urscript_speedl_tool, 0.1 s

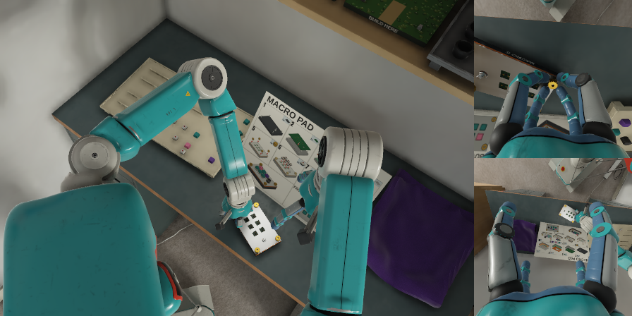R 164 686 268, 0 100 0, -26 0 97, 126, tips 0 -73 123, 72 0 123, 0 72 123, -72 0 123. L 45 1207 466, 0 100 1, -98 0 -20, 21, tips 0 17 123, 17 0 123, 0 -17 124, -17 0 124. Base. Camera 1245, 3 88 48, 100 -4 0

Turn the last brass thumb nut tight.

speedl(in_tool([0.000, 0.000, 0.000, 0.00, 0.00, 0.00]), a=5) # right
rq_move(0) # right
set_thumb([0.000, 0.000, 0.000]) # right
set_index([0.000, 0.000, 0.000]) # right
set_middle([0.000, 0.000, 0.000]) # right
set_ring([0.000, 0.000, 0.000]) # right
speedl(in_tool([0.000, 0.000, 0.000, -0.02, -0.02, -2.08]), a=5) # left
rq_move(212) # left
set_thumb([0.000, 0.000, 0.000]) # left
set_index([0.000, 0.000, 0.000]) # left
set_middle([0.000, 0.000, 0.000]) # left
set_ring([0.000, 0.000, 0.000]) # left
set_base([0.000, 0.000, 0.00])
